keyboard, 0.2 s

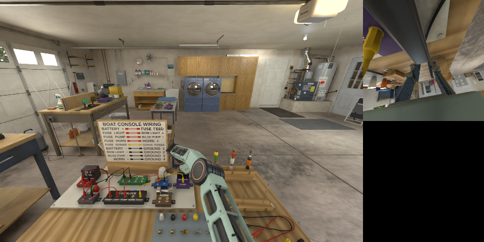R 128 647 667, 64 77 -2, 3 1 100, 24. Base. Camera 681, 0 34 94, 100 0 0

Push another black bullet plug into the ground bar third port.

> d6 f8 s1
